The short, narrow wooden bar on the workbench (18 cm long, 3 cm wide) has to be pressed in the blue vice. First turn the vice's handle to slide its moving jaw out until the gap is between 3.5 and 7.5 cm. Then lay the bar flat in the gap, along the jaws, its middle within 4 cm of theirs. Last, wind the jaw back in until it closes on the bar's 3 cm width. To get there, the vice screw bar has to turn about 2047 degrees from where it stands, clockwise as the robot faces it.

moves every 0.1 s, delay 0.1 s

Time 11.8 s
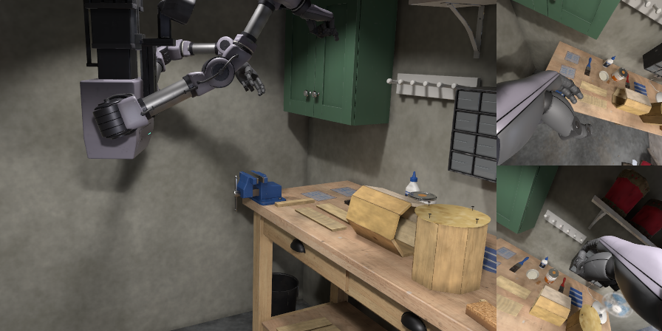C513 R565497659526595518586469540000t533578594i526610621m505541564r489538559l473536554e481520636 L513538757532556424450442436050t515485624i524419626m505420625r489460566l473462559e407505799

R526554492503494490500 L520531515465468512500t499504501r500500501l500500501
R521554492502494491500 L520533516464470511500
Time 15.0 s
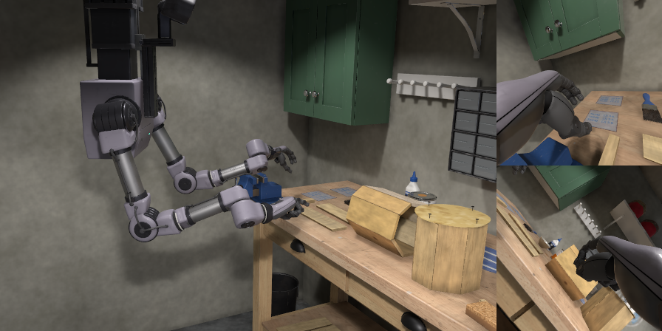C513 R548637635575563520545429554000t533578594i526610621m505541564r489538559l473536554e422636619 L552624773558578521474542413046t515484625i523423626m505423625r489460566l473463560e442629733

R487516495499502499500 L503528488479473502500
R489514495500502499500 L503526487482474502500
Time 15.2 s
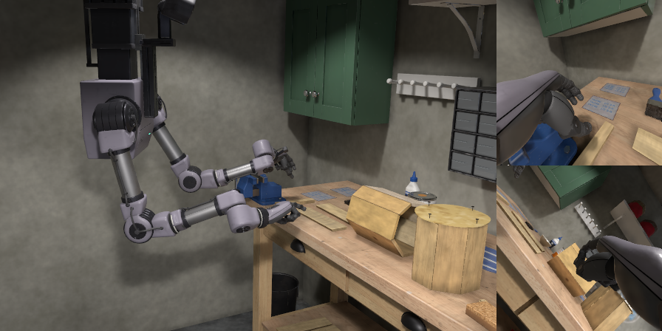C513 R545641634576562519545429554000t533578594i526610621m505541564r489538559l473536554e418636618 L552631771554582516491525403046t515484625i523423626m505423625r489460566l473463560e448626729

R488514495499502499500 L502524483484474502500
R489513495499502499500 L500521481487477503500
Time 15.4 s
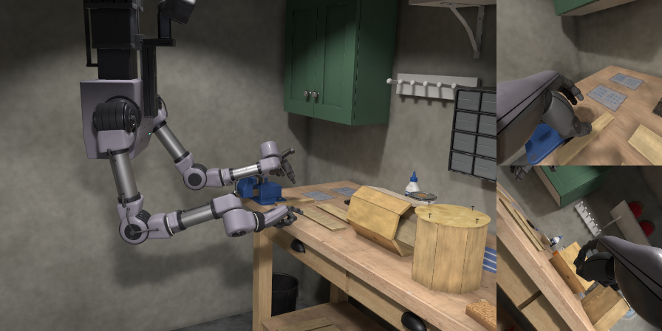C513 R542644632577562517546429553000t533578594i526610621m505541564r489538559l473536554e415637617 L553637768550585515510511401046t515484625i523423626m505423625r489460566l473463560e453623725

R493508497 L499513487493485502500
hold
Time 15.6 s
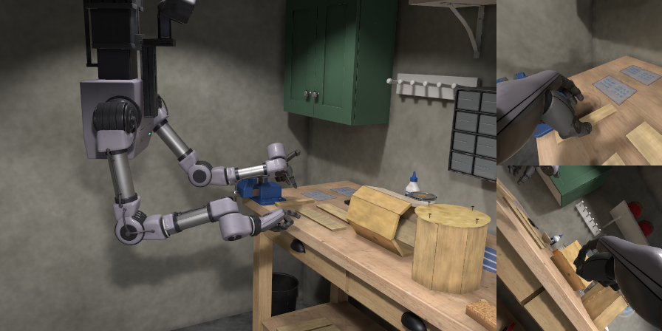C513 R540647631577561516546429553000t533578594i526610621m505541564r489538559l473536554e412637617 L552642764546587515527502404046t515484625i523423626m505423625r489460566l473463560e458619722

L500500500
hold
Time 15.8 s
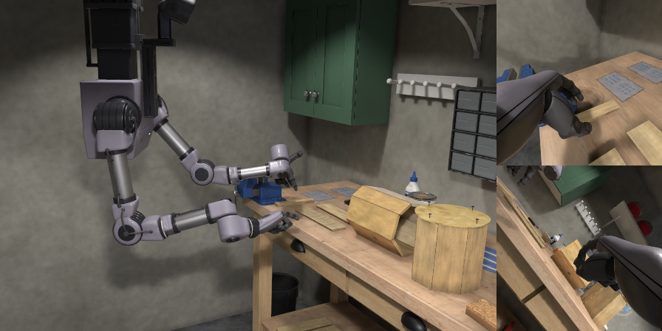C513 R539647631578561515546429553000t533578594i526610621m505541564r489538559l473536554e411637617 L552643762545588515532500405046t515484625i523423626m505423625r489460566l473463560e460618721

L500502501
L503514509
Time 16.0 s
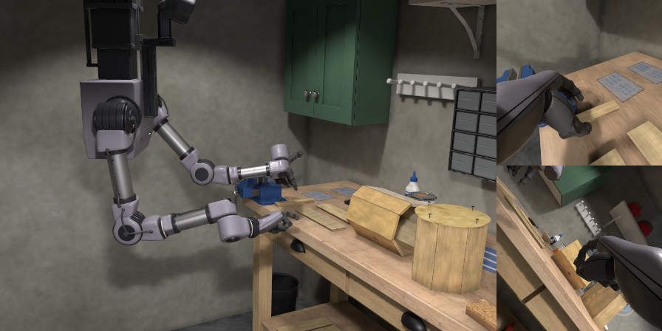C513 R539647631578561515546429553000t533578594i526610621m505541564r489538559l473536554e411637617 L552643763545588515532500405046t515484625i523423626m505423625r489460566l473463560e460617721

L506526517
L506529518
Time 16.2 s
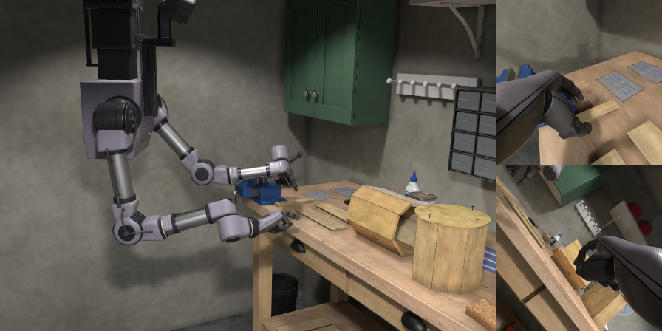C513 R539647631578561515546429553000t533578594i526610621m505541564r489538559l473536554e411637616 L553645764545588515532500405046t515484625i523423626m505423625r489460566l473463560e460617722

L505527513
L503525507
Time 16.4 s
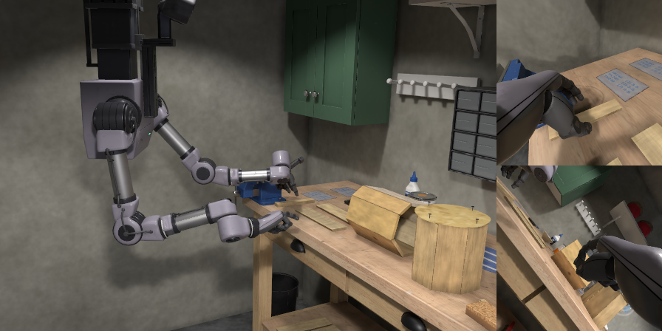C513 R539647631578561515546429553000t533578594i526610621m505541564r489538559l473536554e411637616 L554652768544588515532500405046t515484625i523423626m505423625r489460566l473463560e460617725

L501523502
L501515497
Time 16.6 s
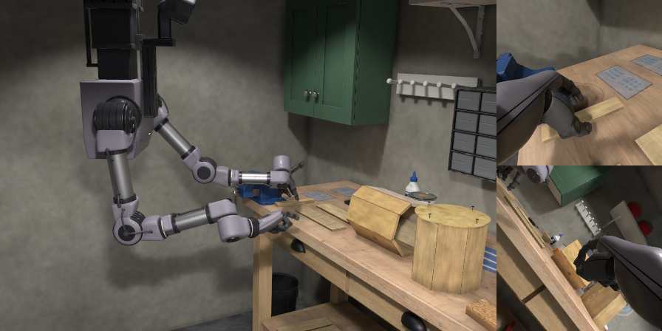C513 R539647631578561515546429553000t533578594i526610621m505541564r489538559l473536554e411637617 L555657770545588515532500405046t515484625i523423626m505423625r489460566l473463560e461617726

L503506492
L507500487
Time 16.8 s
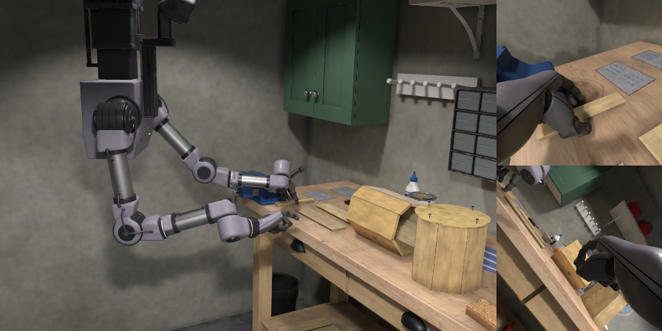C513 R539647631578561515546429553000t533578594i526610621m505541564r489538559l473536554e411637617 L555661769545588515532500405046t515484625i523423626m505423625r489460566l473463560e461617726

L508498484
L505490489
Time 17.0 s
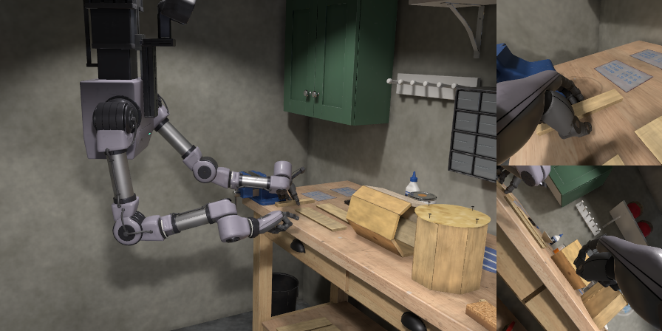C513 R539647631578561515546429553000t533578594i526610621m505541564r489538559l473536554e411637617 L556661767545588515532500405046t515484625i523423626m505423625r489460566l473463560e462615725

L499482496499500501500
L487483496499500503500
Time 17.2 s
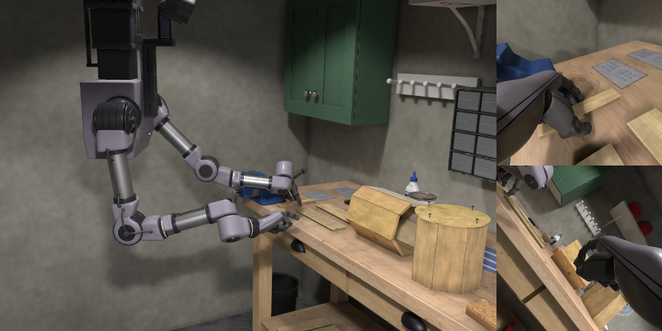C513 R539647631578561515546429553000t533578594i526610621m505541564r489538559l473536554e411637617 L557659764545588515532500405046t515484625i523423626m505423625r489460566l473463560e463614723

L476488491498500505500
L470493486497499507500
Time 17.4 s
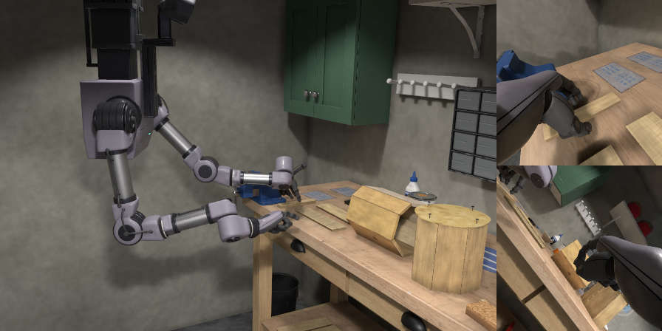C513 R539647631578561515546429553000t533578594i526610621m505541564r489538559l473536554e411637616 L555655763543589515532500405046t515484625i523423626m505423625r489460566l473463560e462616722

L469493486498499507500
L469492486498499507500
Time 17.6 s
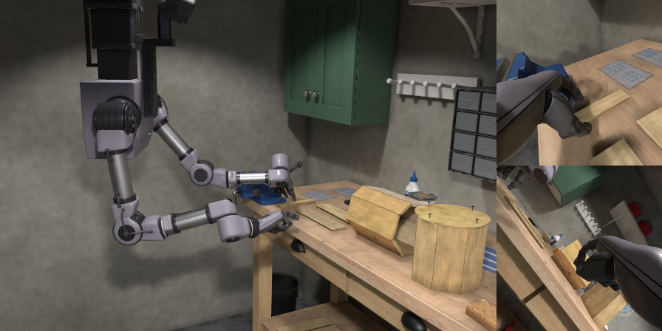C513 R539647631577561515546429553000t533578594i526610621m505541564r489538559l473536554e411637616 L549653760539591513532500405046t515484625i523423626m505423625r489460566l473463560e458619721

L471493487498499507500
L482496492498499505500
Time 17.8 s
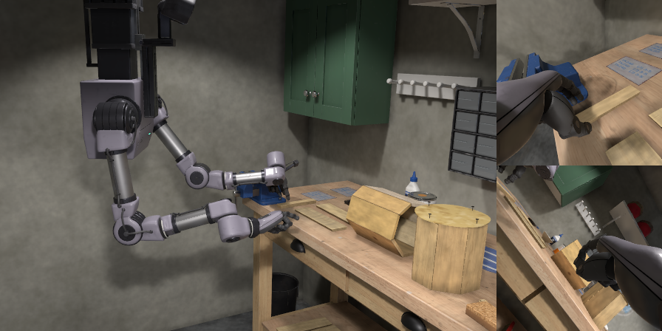C513 R539647631578561515546429553000t533578594i526610621m505541564r489538559l473536554e412637616 L542652758535593512533500406046t515484625i523423626m505423625r489460566l473463560e454622718

hold
hold
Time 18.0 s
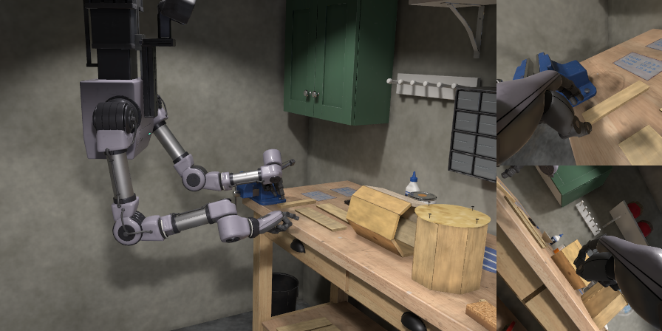C513 R539647631577561515546429553000t533578594i526610621m505541564r489538559l473536554e411637616 L538651755531594511533500406046t515484625i523423626m505423625r489460566l473463560e452623717

hold
L503505502498497505500t500499500i500502500m500501501
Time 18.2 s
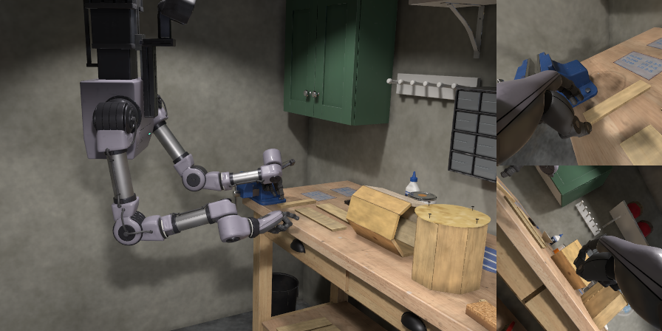C513 R539647631578561515546429553000t533578594i526610621m505541564r489538559l473536554e411637616 L538651756531595511533500406046t515484625i523423626m505423625r489460566l473463560e452623717

L506510504496494509500t500496500m500501500
L508512506496492511500t501491499i500504499m500503499r500500497l500500498
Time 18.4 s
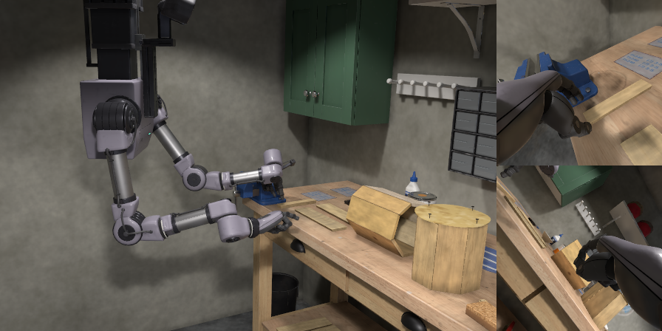C513 R539647631578561515546429553000t533578594i526610621m505541564r489538559l473536554e411637617 L538652756528595510535500406045t515483625i523423626m505423625r489460566l473463560e454622718

L506514505496492510500t500498500i500502500m500502500r500501500l500499500
L503516503497495506500t500498500i500502500r500500501l500500501
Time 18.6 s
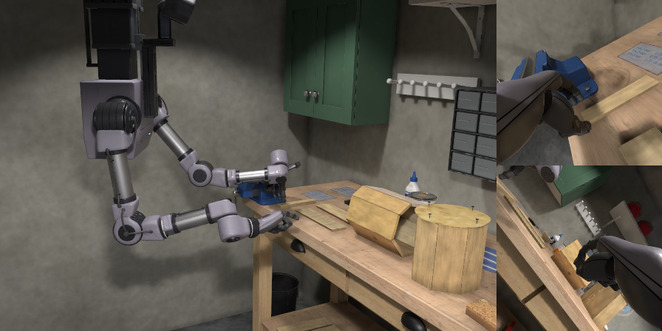C513 R539647631578561515546429553000t533578594i526610621m505541564r489538559l473536554e411637617 L539654757520598509540500408040t515480624i523425625m505424625r489460565l473463559e460617720

L500518501t500503500i500500501l500500501
L499517500m500501500
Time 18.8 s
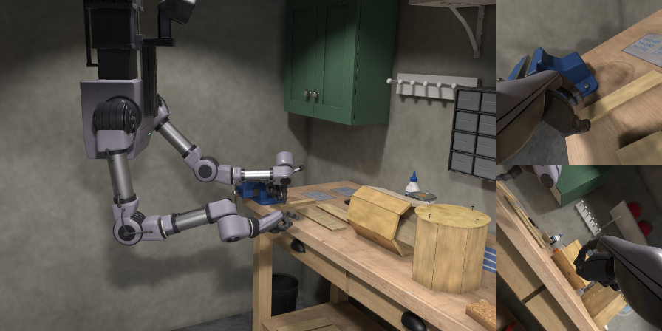C513 R539647631578561515546429553000t533578594i526610621m505541564r489538559l473536554e411637617 L540658758514599507544500410038t515479624i523426625m505425625r489460566l473462559e463614721

L500513500
L500507500i500500499
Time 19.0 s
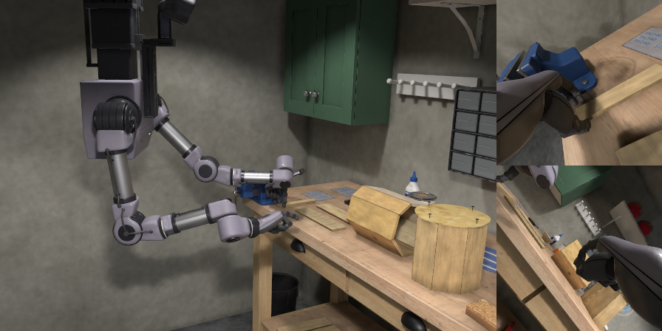C513 R539647631578561515546429553000t533578594i526610621m505541564r489538559l473536554e411637617 L539661758514599507544500410039t515480624i523426626m505425625r489460566l473462560e463614721

hold
hold
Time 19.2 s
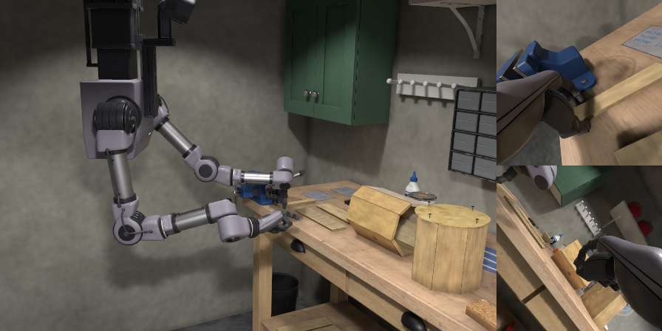C513 R539647631578561515546429553000t533578594i526610621m505541564r489538559l473536554e411637617 L540662758514599507545500410039t515480624i523426626m505427624r489460566l473462560e463614721

hold
L500503498t500499500i500501500m500500501
Lt500495500i500504500m500503501
hold
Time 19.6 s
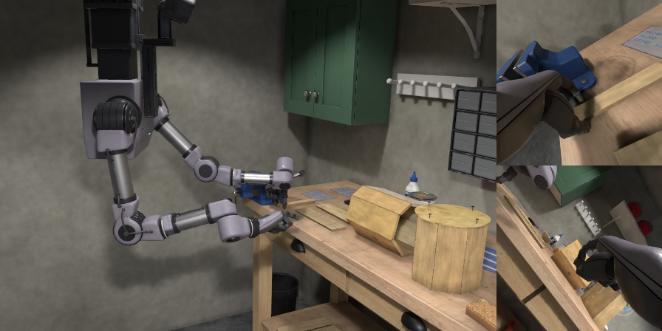C513 R539647631578561515546429553000t533578594i526610621m505541564r489538559l473536554e411637616 L540662758514599508544501410039t515480624i523426625m505427624r489460566l473462560e463614721

Li500504500
Lt500496500i500504500m500504500
